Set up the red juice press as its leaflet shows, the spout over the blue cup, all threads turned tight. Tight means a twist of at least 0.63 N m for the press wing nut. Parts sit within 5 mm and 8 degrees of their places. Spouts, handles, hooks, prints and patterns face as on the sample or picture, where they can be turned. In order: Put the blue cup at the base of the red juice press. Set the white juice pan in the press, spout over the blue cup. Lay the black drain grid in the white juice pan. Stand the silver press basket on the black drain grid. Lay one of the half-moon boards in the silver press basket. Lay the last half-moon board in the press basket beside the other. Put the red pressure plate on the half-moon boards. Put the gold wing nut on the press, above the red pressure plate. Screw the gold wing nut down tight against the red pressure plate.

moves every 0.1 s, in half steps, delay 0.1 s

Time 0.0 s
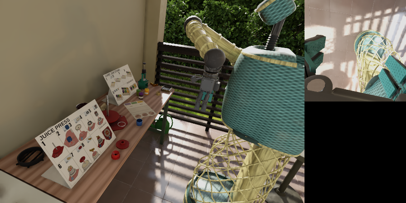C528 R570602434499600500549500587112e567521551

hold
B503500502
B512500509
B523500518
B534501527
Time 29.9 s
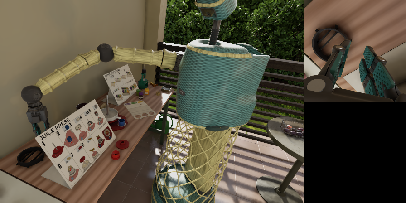C528 R361664436501600500596499528030e429572528

R504536457499514502500
R503520481
R504506491
hold
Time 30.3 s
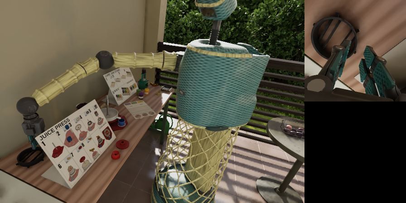C528 R361672426501600500599499516030e431579516

hold
hold
R501500503
R499508502500502500500
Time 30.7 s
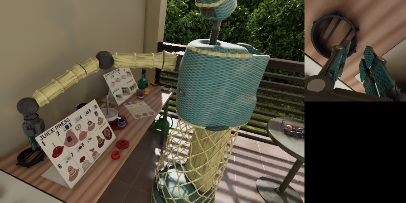C528 R361672426500600500599500516030e431578516

R500524500
R500544496500502500500
R500560496499504502500
R499558497
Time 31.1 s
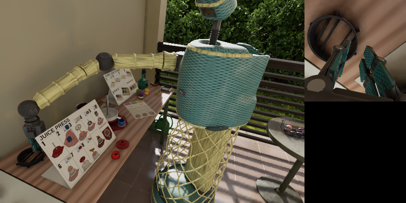C528 R361678426500600500599500515030e432582515

R500544500
R500524500
R503510499
hold
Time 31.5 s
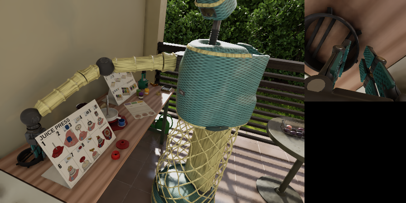C528 R361688426500600500599500514030e432588513

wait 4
R501498498
hold
hold
hold
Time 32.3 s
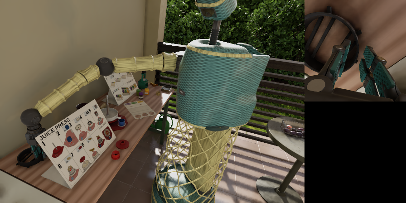C528 R361688425500600499599501514030e432588513

R501500498500500500470
hold
hold
hold
hold
